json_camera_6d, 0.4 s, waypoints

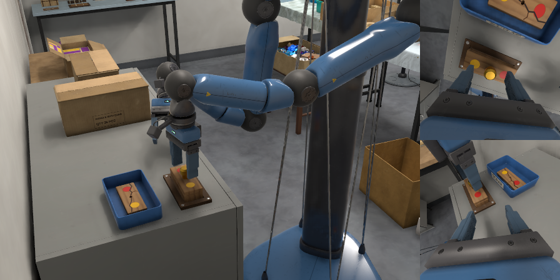R -120 -6 1266, 4 89 -45, -100 5 0, 66. L -66 69 1146, 2 89 46, -55 -38 75, 70. Base. Camera 1574, -4 -88 -47
{"right": {"position": [-0.120, -0.006, 1.266], "rotation": [-0.018, -0.450, -0.893, -0.999, 0.047, -0.003], "gripper": 0.066}, "left": {"position": [-0.066, 0.069, 1.146], "rotation": [-0.837, 0.266, -0.479, -0.547, -0.377, 0.747], "gripper": 0.070}, "base": [0.000, 0.000, 0.000]}

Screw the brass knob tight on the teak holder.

{"right": {"position": [-0.119, -0.006, 1.266], "rotation": [-0.018, -0.450, -0.893, -0.999, 0.047, -0.003], "gripper": 0.066}, "left": {"position": [-0.063, 0.063, 1.124], "rotation": [-0.791, -0.045, -0.610, -0.555, -0.367, 0.746], "gripper": 0.070}, "base": [0.000, 0.000, 0.000]}
